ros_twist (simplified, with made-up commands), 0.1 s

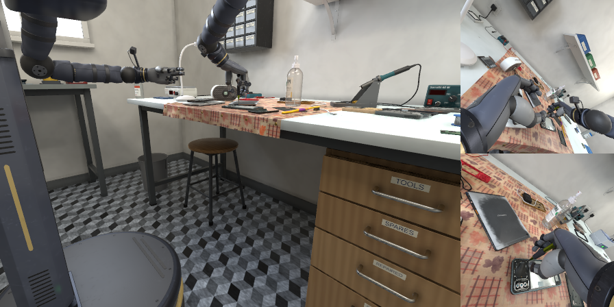R 600 -17 816, 15 -2 -99, 94 -31 15, 23, tips 15 28 124, 23 66 125, 6 66 125, -10 40 66, -21 39 60. L 470 230 905, 29 -96 0, -96 -29 0, 35, tips 15 -22 124, 24 -72 125, 6 -72 125, -10 -40 66, -22 -39 59. Base. Camera -69 -724 856, 63 72 -29, 75 -66 0

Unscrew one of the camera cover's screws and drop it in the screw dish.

right_twist: {linear: {x: 0.002, y: 0.006, z: 0.001}, angular: {x: 0.00, y: -0.01, z: -1.34}}
right_gripper: {position: 0.023}
right_thumb: {thumb_x: 0.000, thumb_y: 0.000, thumb_z: 0.000}
right_index: {index_x: 0.000, index_y: 0.000, index_z: 0.000}
right_middle: {middle_x: 0.000, middle_y: 0.000, middle_z: 0.000}
right_ring: {ring_x: 0.000, ring_y: 0.000, ring_z: 0.000}
right_little: {little_x: 0.000, little_y: 0.000, little_z: 0.000}
left_twist: {linear: {x: 0.000, y: 0.000, z: 0.000}, angular: {x: 0.00, y: 0.00, z: 0.00}}
left_gripper: {position: 0.035}
left_thumb: {thumb_x: 0.000, thumb_y: 0.000, thumb_z: 0.000}
left_index: {index_x: 0.000, index_y: 0.000, index_z: 0.000}
left_middle: {middle_x: 0.000, middle_y: 0.000, middle_z: 0.000}
left_ring: {ring_x: 0.000, ring_y: 0.000, ring_z: 0.000}
left_little: {little_x: 0.000, little_y: 0.000, little_z: 0.000}
cmd_vel: {linear: {x: 0.000, y: 0.000}, angular: {z: 0.00}}
